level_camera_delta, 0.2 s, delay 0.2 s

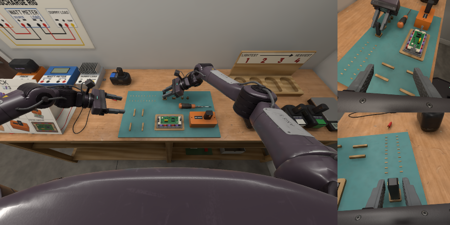R -26 587 502, -82 57 0, 0 0 100, 32. L -232 488 346, 74 61 27, 35 0 -94, 73. Base. Head 0 58. Camera 1529, 0 85 53, 100 0 0

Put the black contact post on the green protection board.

R500502500500500500477 L500500500 B500500500 E499500
